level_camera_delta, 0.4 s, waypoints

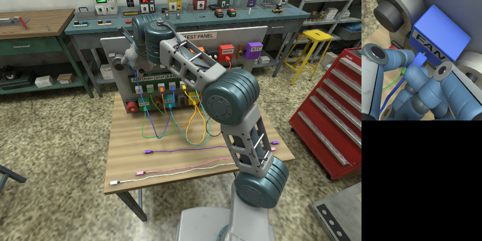R -175 380 610, -34 78 53, 94 26 22, 0, tips 0 -26 158, -23 0 98, 0 -15 134, 0 0 150. Base. Head 9 50. Camera 698, 0 76 65, 100 0 0

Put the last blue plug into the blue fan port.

R501502512500501500500t500531483i500500500m500504506r515500488 B500500500 E500500
